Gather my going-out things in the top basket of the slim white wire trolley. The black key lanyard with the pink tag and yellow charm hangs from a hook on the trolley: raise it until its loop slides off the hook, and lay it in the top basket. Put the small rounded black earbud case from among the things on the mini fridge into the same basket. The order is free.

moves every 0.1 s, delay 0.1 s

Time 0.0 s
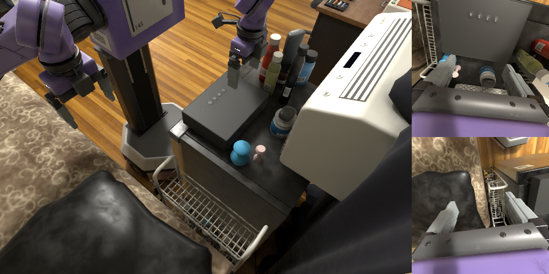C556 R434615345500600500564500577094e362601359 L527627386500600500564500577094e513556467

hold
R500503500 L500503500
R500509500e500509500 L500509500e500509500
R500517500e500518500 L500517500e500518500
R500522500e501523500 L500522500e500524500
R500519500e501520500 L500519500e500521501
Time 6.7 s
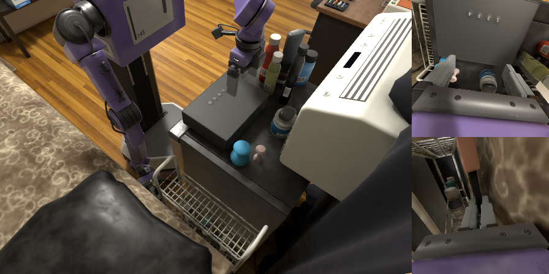C556 R454755339552500414414500448010e431671386 L527634386500600500564500577094e513563467

R489491510
R486493514
R484493517
R486494515
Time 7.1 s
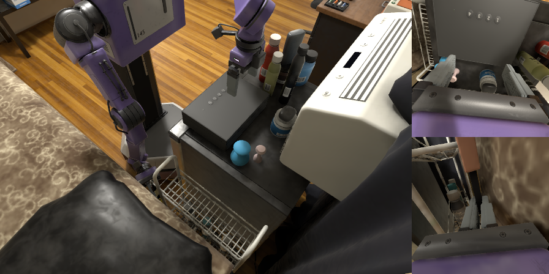C556 R451751342552500414414500448010e435668385 L527634386500600500564500577094e513563467

R490496510
hold
R498500502
hold
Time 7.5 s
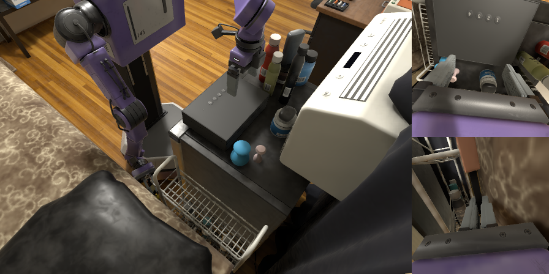C556 R448750346552500414414500448010e436668386 L527634386500600500564500577094e513563467

hold
R497487506500504504500e518489500
R495473512500509508500
R493456516501514512500
